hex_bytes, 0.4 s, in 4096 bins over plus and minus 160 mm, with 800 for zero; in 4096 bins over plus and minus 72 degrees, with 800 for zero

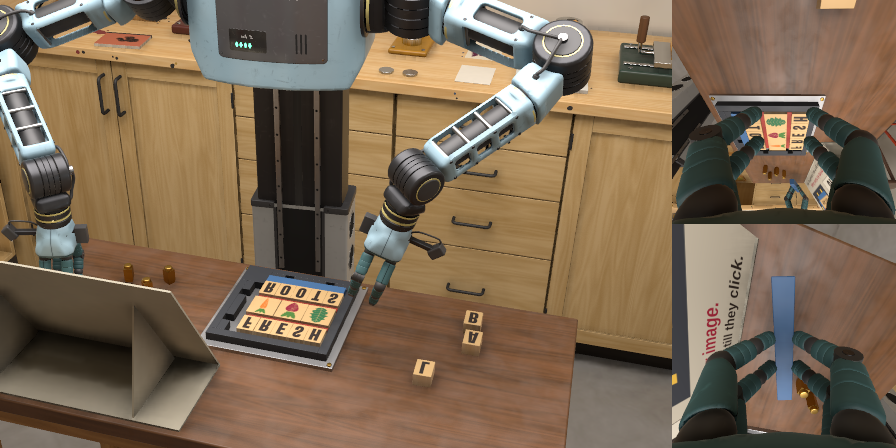R -479 931 1335, 0 100 0, -3 0 100, 15, tips 19 -15 130, 19 16 130, -19 16 130, -19 -15 130. L 58 862 1245, -30 95 8, -28 -1 -96, 45, tips 19 31 131, 19 -31 131, -19 -31 131, -19 31 131. Base. Camera 991, 0 51 86, 100 0 0

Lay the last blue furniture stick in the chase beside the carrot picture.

4017A67197F48035F1FFD80080080080080080080080080080080080080080080080080080097A800800800800800800800800800800800800800800800
